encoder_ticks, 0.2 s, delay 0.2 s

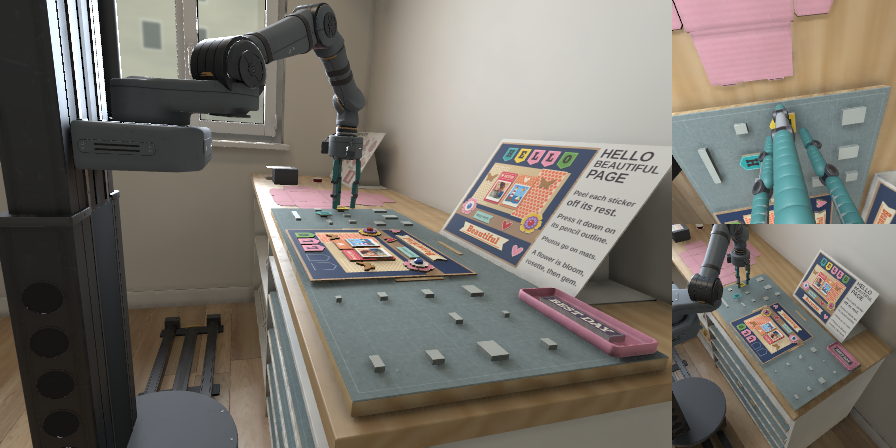R joints 23 -67 55 81 -13 51 -96, 525 246 45, 0 1 -100, 81 59 1, 51. Torso joints 751. Base. Camera 220 -791 251, 26 93 -25, 97 -25 7
2308,1291,2673,2972,1899,2625,955,51,751,0,0,2048

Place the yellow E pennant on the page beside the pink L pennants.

2309,1290,2679,2972,1901,2617,958,51,751,0,0,2048
